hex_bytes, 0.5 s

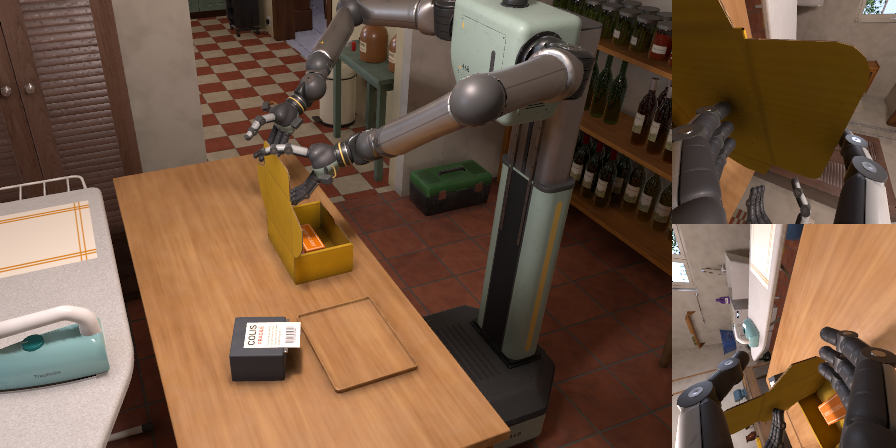R -211 766 1568, -64 50 -59, 27 86 43, 80, tips 0 -49 145, 23 48 147, 0 48 147, -23 48 147. L -132 739 1356, -94 33 -3, -33 -94 -1, 116, tips 0 69 146, 23 -66 147, 0 -65 147, -23 -65 147. Base. Camera 998, 0 54 84, 100 0 0

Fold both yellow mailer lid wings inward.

7FB7FD7FA8008008005D580080080080080080080080080080080080076D6FC7A351A8037FC31E8008487F580087C7FF80088A80180088C801800800800
